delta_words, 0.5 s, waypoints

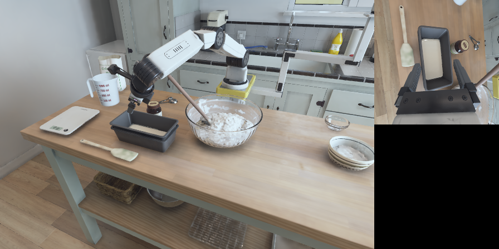R -181 333 663, -39 73 56, 36 -44 82, 67. Camera 542, -1 54 84, 100 2 0

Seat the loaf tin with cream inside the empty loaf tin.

done
